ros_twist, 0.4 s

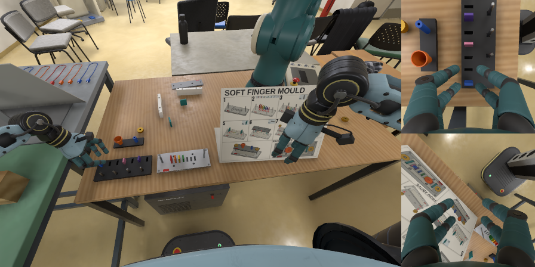R 329 -283 210, 0 0 -100, -72 69 0, 48, tips 19 -32 131, 19 32 131, -19 32 131, -19 -32 131. L 460 335 66, 0 -34 -94, -100 0 0, 28, tips 19 22 131, 19 -22 131, -19 -22 131, -19 22 131. Base. Camera 127 -10 590, 60 -8 -79, -13 -99 0

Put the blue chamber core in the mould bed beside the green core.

right_twist: {linear: {x: 0.000, y: 0.000, z: 0.000}, angular: {x: 0.00, y: 0.00, z: 0.00}}
right_gripper: {position: 0.048}
right_thumb: {thumb_x: 0.000, thumb_y: 0.000, thumb_z: 0.000}
right_index: {index_x: 0.000, index_y: 0.000, index_z: 0.000}
right_middle: {middle_x: 0.000, middle_y: 0.000, middle_z: 0.000}
right_ring: {ring_x: 0.000, ring_y: 0.000, ring_z: 0.000}
left_twist: {linear: {x: 0.001, y: -0.004, z: 0.000}, angular: {x: 0.00, y: 0.00, z: 0.00}}
left_gripper: {position: 0.028}
left_thumb: {thumb_x: 0.000, thumb_y: 0.000, thumb_z: 0.000}
left_index: {index_x: 0.000, index_y: 0.000, index_z: 0.000}
left_middle: {middle_x: 0.000, middle_y: 0.000, middle_z: 0.000}
left_ring: {ring_x: 0.000, ring_y: 0.000, ring_z: 0.000}
cmd_vel: {linear: {x: 0.000, y: 0.000}, angular: {z: 0.000}}
